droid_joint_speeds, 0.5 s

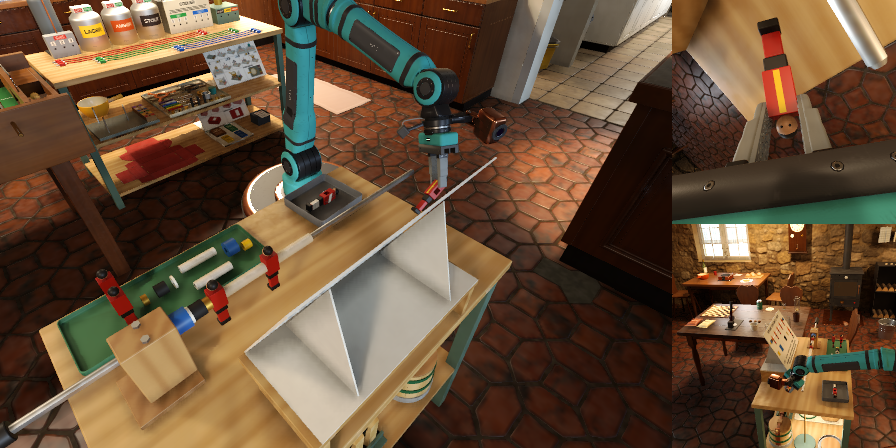R joints -40 2 103 -13 53 -62, 621 417 133, 41 11 -90, -86 -28 -43, 27. Base. Camera 1393 177 672, -75 -2 -66, -2 100 0

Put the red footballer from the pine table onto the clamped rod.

[0.05, -0.31, 0.36, 0.54, -0.50, 0.85, 0.88, 0.000, 0.000, 0.000]
